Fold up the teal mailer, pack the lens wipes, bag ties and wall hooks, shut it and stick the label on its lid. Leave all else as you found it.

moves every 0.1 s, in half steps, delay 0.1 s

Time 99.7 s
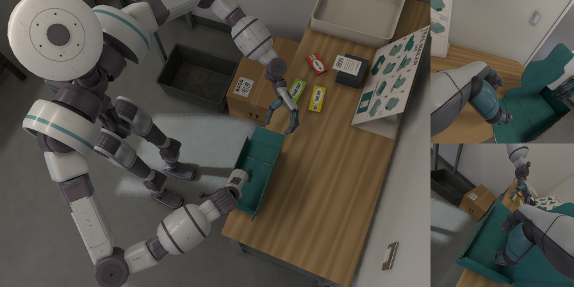C569 R479911354515599495539498592060t522518653i529598655m506598654e369854272 L519917423457553427414500551075t521490653i530394654m505394654e449843550

hold
hold
R500506500 L500502497
R505534504 L502516486494494505500
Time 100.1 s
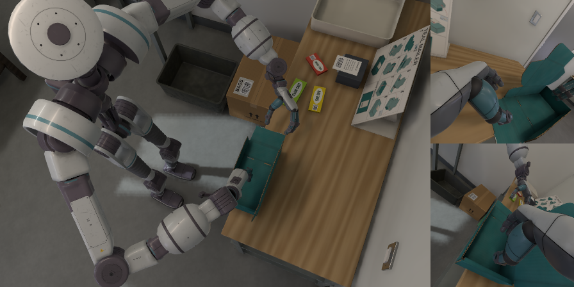C569 R479911354515599495539498592060t522517653i529598655m506598654e369854272 L519917423457553427414500551075t521490653i530394654m505394654e449843550

R512562509500498503500 L505532476484488509500e472568476
R514576509 L504542472480486510500e457592469
R518568507 L504540472482484509500e452592466
R511564505500500500500 L499536471482486509500e453586463
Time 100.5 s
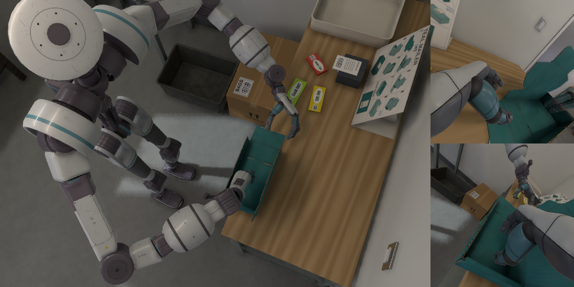C569 R482926356513599496538499592060t522518653i529598655m506598654e371860277 L521924417461540417410500543075t521490653i530394654m505394654e442859544

R508554504 L497528470483488507500e455578459
R502544503 L493526470485494506500e459568458
R501528502 L488518467486498505500e465560459
R498520501 L481514454e470552463
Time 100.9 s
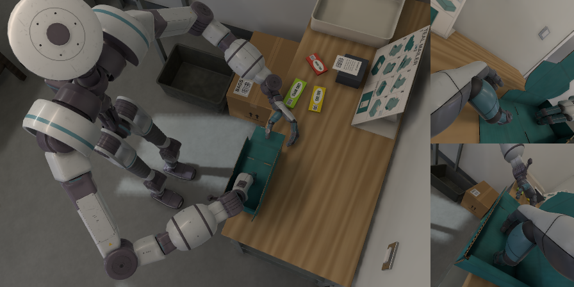C569 R483934356514599495538499592061t522516653i529597654m506598654e372863280 L519928410463528411408500538075t521490653i530394654m505394654e433874535

Rt499502500i501501500 L476510443498502501500e484536467
L476500458500516500500
R499520498501498502500 L474494482500532500500
Rt500503501 L465490493501542502500
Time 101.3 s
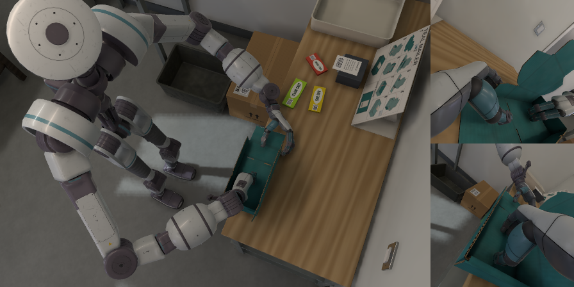C569 R483934356513599495538499592061t521517653i529598654m506598654e372863280 L512929402453527416413500549075t521490653i530394654m505394654e434878529

Ri502501501 L456484490501546502500
R499520498i502502501 L457482475500534500500
Rt500504500 L460486455500520500500e521496485
L465490446500510500500i501502500e515502484
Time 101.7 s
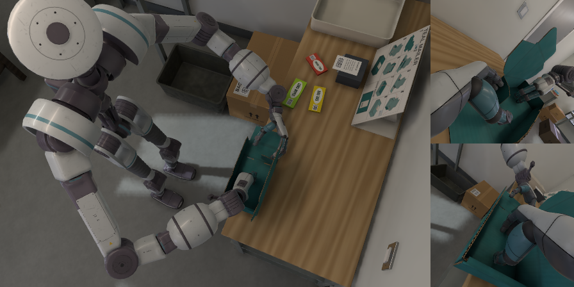C569 R483934356513599495538500592061t522516654i530597654m506598654e373863280 L502927398434527430427500568075t521490653i529394654m505394654e441876526

Rt499505500i501503501 L480494455
L502498513500492500500
L519500573499480498500m501496500
Ri502503501 L519510607499468498500e436482582
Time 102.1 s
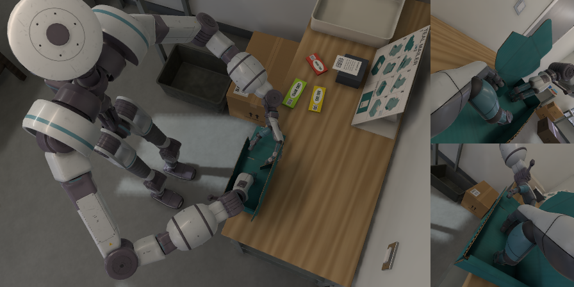C569 R483934356513599496538499592060t522518654i530598655m506598654e373863280 L501926400439528426423500564075t521490653i530395654m506394654e437876530

L504516606500460500500i500499500m500499500e414486586
Rt498504499 L471516586500462500500e400492576
Ri502503500 L442516553498470501500
Rt498505499 L446510500498480501500e417520519
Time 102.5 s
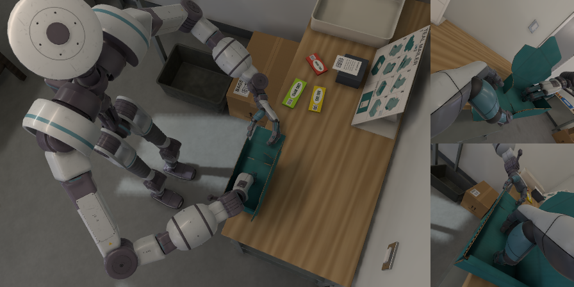C569 R484934356513599496538498592059t521518653i530597655m506598654e372863280 L496929418460528413409500542076t521490653i530394654m506393654e417873546

L464506457498488501500e452532488
R498520501i502503500 L498498447499490498500
Rt500503500 L527496453500490500500
L540490450500498500500
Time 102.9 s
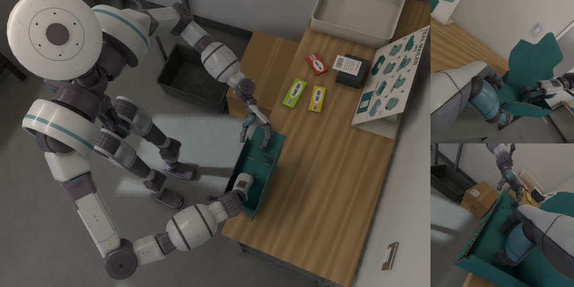C569 R483934356513599496538499592059t521519653i530599654m506598654e372863280 L494929408468528410406500534076t521490653i530394654m506393654e413879542

L538488440500508500500
L522488432500512500500
Rt500502500i501503500 L503490430500512500500e555498467
Ri500503501 L486492433500508500500t503498501e541498475
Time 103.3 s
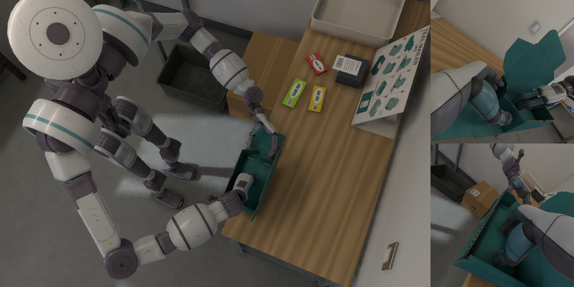C569 R484934356513599496538499592059t521518653i531598654m506598654e372863280 L498927395461527412409500541077t519491653i530394654m506393654e425880534

L482494441e525502479
Rt500502501 L486500463503500500500e511504487
Le505502496
Lt501501500
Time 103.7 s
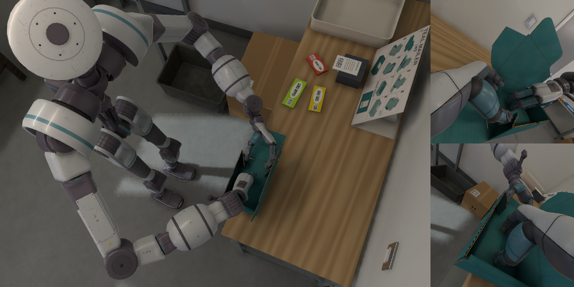C569 R483934356513599496538499593059t521519653i530598655m506598654e373863280 L495926387459528413409500542074t522489654i530394654m505395654e428880531

hold
Lt501502500
Rt501502500 L510502520t500506500i500497500m500495500
Rt501501500 L527504557502496499500t500511500i500494500m501490500
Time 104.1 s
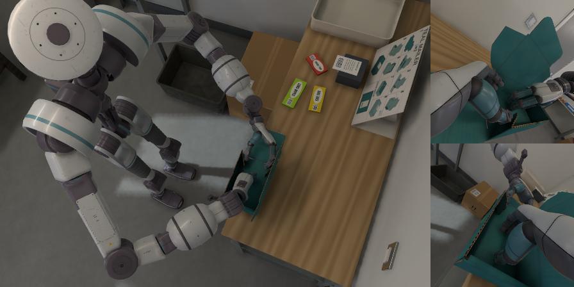C569 R483934356513599496538499593059t521519654i530598655m506598654e373863280 L496926388459528413409500542075t523489654i530393654m506394654e428880532

L540506588503494498500t500515499i500491500m501485500e481478539
L542506594504494495500t500517499i500489500m500488500e481476541
Ri501503500 L542502591505492486500t499511499i500489500m500491500
Rt501501500 L541502589505490479500t499508499i500490500m499492500
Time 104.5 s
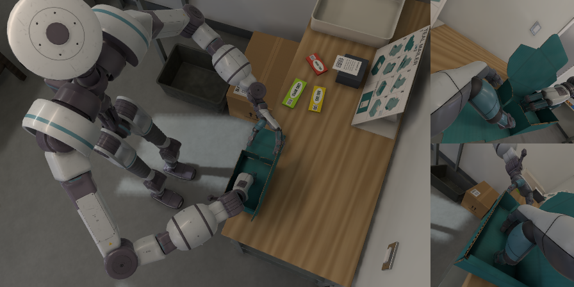C569 R483934356513599496538499593059t521518653i530598655m506598654e373863280 L504927408466533412407504537108t522508653i530381655m506379654e422876541

L542494588503488470500t499506499i500490499m500491500
L542496588504486465500t500508498i500490498m500490499e437518509
Rt502500500 L540500582504486468500t500506498e441522501
L536506573501488472500e449528488
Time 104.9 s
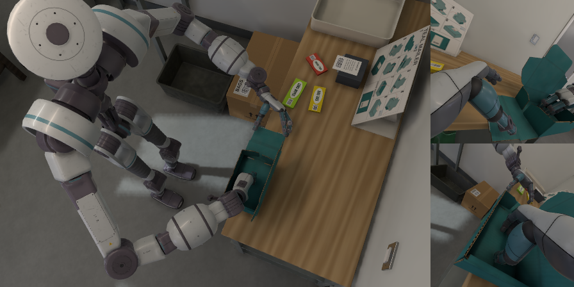C569 R483934356513599496538499593059t521518653i530598654m506598654e373863280 L514926428484542411408525528119t521516651i530368653m506368654e410879543

L526526548502492479500m500499499e462534476
L517546517
L506552488
L500536470
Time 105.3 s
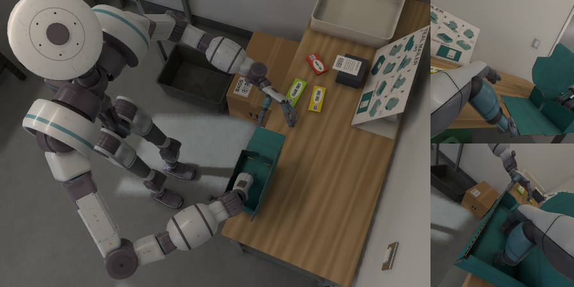C569 R483934356513599496538499593059t521518653i530598654m506598654e373863280 L518934433491544411409534525119t521517650i530367652m506367653e405886537

L493520460
Ri500504501 L486508453
L486486458
L495454474e509480526
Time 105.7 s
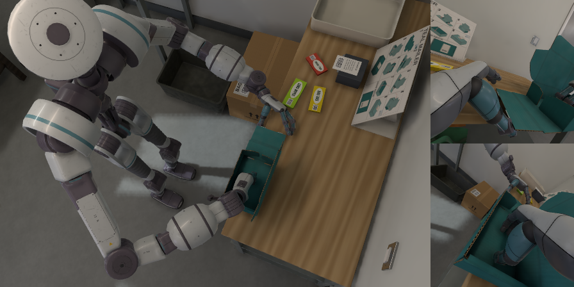C569 R483934356513599496538499593059t521518653i530598655m506598654e373863280 L515935424491544411409534525119t521517650i530367652m506367653e405889533

R497520500500500500500t502500500 L496436478498504504500e527464540
L489442468493510515500t501499500
L487460452493514530500
L491480434496518545500
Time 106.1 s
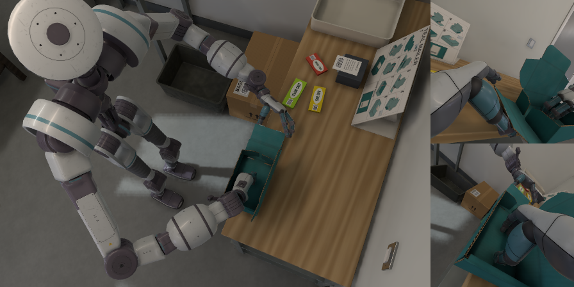C569 R483934356514599496538498593059t521518653i530598655m506598654e372863280 L513922417481539410408524530119t520517650i530367652m506367653e414880540

L497496445501514542500
L500504473501506522500t504499501i499501500
Ri500505500
Lt503498501
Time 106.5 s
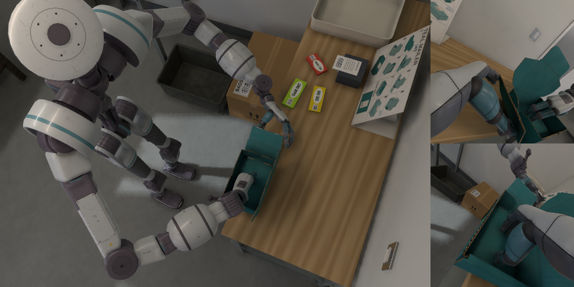C569 R483934356513599496537498593059t521518653i530598655m506598654e372863280 L511922410467534412407507537119t521517650i530370653m506367653e425875540

Li500495498
Rt503499501
L502502496501500502500t501498501i500503501m500502501
L506506488502500506500t500495502i500508501m500505501
